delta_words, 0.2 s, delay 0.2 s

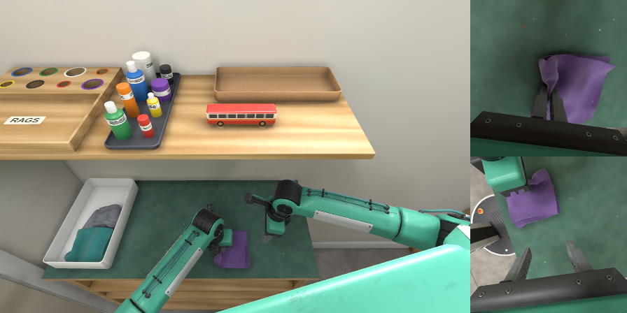R 101 724 320, -18 98 1, 9 1 100, 62. L -50 835 293, 15 99 0, 99 -15 -3, 6. Base. Camera 1690, 0 75 66, 100 0 0

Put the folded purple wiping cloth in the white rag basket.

R right 0 L right 8 up 41 tipleft 6 close 1 B500500500
